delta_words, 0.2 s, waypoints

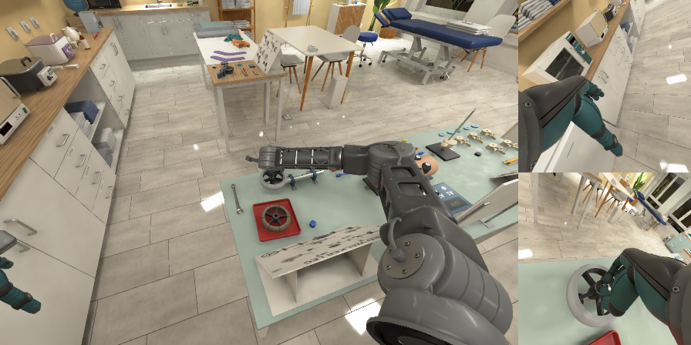R 67 673 610, 0 100 -1, 46 1 89, 2, tips 17 34 106, 18 57 108, 7 45 63, -10 42 56. L -409 376 91, 0 100 0, 86 0 -51, 96, tips 15 12 123, 21 -106 124, 4 -106 125, -13 -107 122. Head -60 47. Camera 767, 0 73 68, 100 0 0

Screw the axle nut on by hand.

R left 1 up 1 near 1 cw 29 close 2t502507497i501492495m500500500r500501499 L away 1 tipaway 0 E501500
